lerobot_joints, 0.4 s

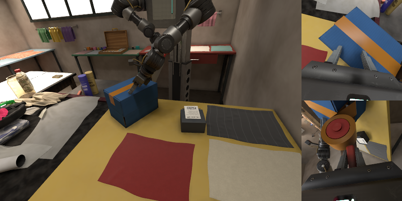R joints 91 -17 -131 112 -17 -69 84, 412 174 1074, 60 62 -51, -68 6 -73, 22. L joints 82 29 -120 60 -18 27 73, 697 208 1009, 27 -59 -76, -91 -42 0, 59. Torso joints 924. Base. Camera 1122 755 1366, -60 -59 -54, -66 74 -8
{"right_j1.pos": 90.8, "right_j2.pos": -16.6, "right_j3.pos": -131.4, "right_j4.pos": 111.5, "right_j5.pos": -17.0, "right_j6.pos": -69.0, "right_j7.pos": 84.0, "right_grip.pos": 20, "left_j1.pos": 82.0, "left_j2.pos": 29.0, "left_j3.pos": -119.8, "left_j4.pos": 59.7, "left_j5.pos": -18.2, "left_j6.pos": 26.5, "left_j7.pos": 73.3, "left_grip.pos": 54, "t1.pos": 923.7, "forward.pos": 0.0, "left.pos": 0.0, "turn_left.pos": 0.0}

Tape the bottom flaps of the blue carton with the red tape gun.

{"right_j1.pos": 89.0, "right_j2.pos": -8.1, "right_j3.pos": -122.3, "right_j4.pos": 110.4, "right_j5.pos": -20.0, "right_j6.pos": -58.9, "right_j7.pos": 79.1, "right_grip.pos": 0, "left_j1.pos": 81.3, "left_j2.pos": 28.1, "left_j3.pos": -120.2, "left_j4.pos": 57.9, "left_j5.pos": -18.6, "left_j6.pos": 27.6, "left_j7.pos": 73.3, "left_grip.pos": 54, "t1.pos": 923.2, "forward.pos": 0.0, "left.pos": 0.0, "turn_left.pos": 0.0}
